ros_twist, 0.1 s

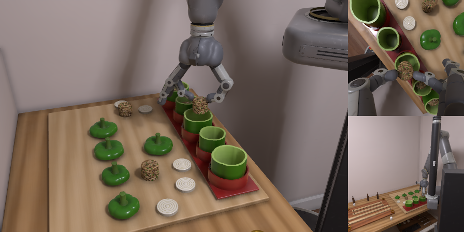R 349 224 133, -3 8 -100, 100 9 -2, 34, tips 0 -31 158, 30 99 174, 0 26 160, -30 101 173. Base. Camera 62 1021 569, 36 -79 -50, -91 -41 -1

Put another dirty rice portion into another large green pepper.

twist: {linear: {x: 0.000, y: 0.001, z: -0.061}, angular: {x: 0.00, y: 0.00, z: 0.00}}
gripper: {position: 0.020}
thumb: {thumb_x: 0.000, thumb_y: 0.000, thumb_z: 0.000}
index: {index_x: 0.000, index_y: 0.000, index_z: 0.000}
middle: {middle_x: 0.000, middle_y: 0.000, middle_z: 0.000}
ring: {ring_x: 0.000, ring_y: 0.000, ring_z: 0.000}
cmd_vel: {linear: {x: 0.000, y: 0.000}, angular: {z: 0.00}}
